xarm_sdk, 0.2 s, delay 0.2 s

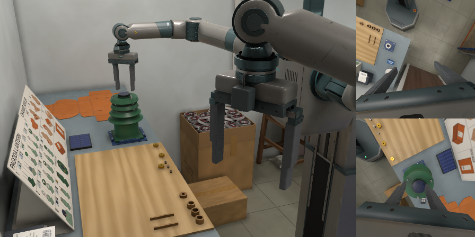R 557 -665 259, 0 -1 -100, 85 -53 0, 64. L 478 476 438, 0 0 -100, -54 84 0, 128. Base. Camera 748 1001 770, -24 -90 -38, -96 26 -2
right.set_servo_cartesian([557.3, -664.7, 259.1, 179.7, 0.2, 58.0])
right.set_gripper_position(425)
left.set_servo_cartesian([478.2, 476.4, 438.2, -179.9, 0.2, -147.0])
left.set_gripper_position(850)
base.move(0.0, 0.0, 0.0)

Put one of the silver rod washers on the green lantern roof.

right.set_servo_cartesian([521.9, -559.2, 243.4, 180.0, 0.2, 58.0])
left.set_servo_cartesian([477.8, 476.8, 438.2, -179.8, 0.1, -147.0])
base.move(0.0, 0.1, 0.0)
